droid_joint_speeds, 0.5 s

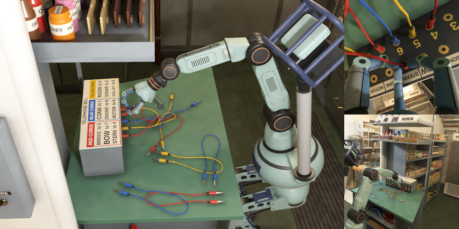R joints -4 5 90 14 25 -50, 653 67 102, 71 16 -68, 46 62 63, 14, tips 0 -15 130, 14 11 133, -12 -2 131. Torso joints 47. Base. Camera 520 1277 1112, -4 -76 -65, -100 3 2

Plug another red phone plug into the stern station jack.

[-0.08, 0.04, -0.52, -0.48, 0.90, 0.60, 0.88, 0.000, -0.005, 0.004, 0.002, -0.002, 0.001, -0.007, 0.020, 0.004, 0.000, -0.001, 0.000, 0.000]
